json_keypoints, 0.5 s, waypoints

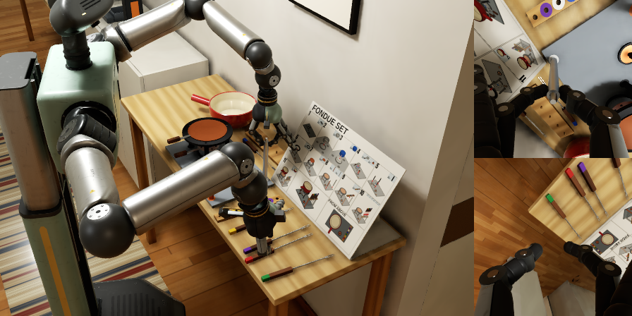R 483 -424 204, 25 23 -94, 30 91 30, 26, tips 0 -23 145, 23 102 129, 0 21 147, -23 103 129. L 576 49 165, 0 0 -100, -96 29 -1, 10, tips 0 15 144, 23 -89 140, 0 -13 146, -23 -84 143. Base. Camera 265 -1345 1135, 12 80 -59, 99 -16 -1
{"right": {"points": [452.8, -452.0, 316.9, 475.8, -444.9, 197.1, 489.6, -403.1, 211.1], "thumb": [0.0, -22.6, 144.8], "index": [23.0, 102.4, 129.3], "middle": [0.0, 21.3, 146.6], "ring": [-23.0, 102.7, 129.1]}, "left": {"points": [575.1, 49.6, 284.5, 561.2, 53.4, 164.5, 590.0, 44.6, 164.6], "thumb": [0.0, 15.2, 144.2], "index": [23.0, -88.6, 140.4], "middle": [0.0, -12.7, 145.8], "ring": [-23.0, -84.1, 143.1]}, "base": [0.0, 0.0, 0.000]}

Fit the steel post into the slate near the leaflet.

{"right": {"points": [452.2, -452.4, 317.0, 475.1, -445.3, 197.2, 488.9, -403.6, 211.2], "thumb": [0.0, -22.7, 144.8], "index": [23.0, 102.0, 130.3], "middle": [0.0, 21.7, 146.6], "ring": [-23.0, 102.8, 129.3]}, "left": {"points": [573.2, 49.3, 280.8, 565.1, 51.6, 160.7, 584.2, 45.8, 161.0], "thumb": [0.0, 1.9, 138.5], "index": [23.0, -88.7, 140.4], "middle": [0.0, 6.0, 136.8], "ring": [-23.0, -88.6, 140.0]}, "base": [-0.1, -0.1, 0.000]}
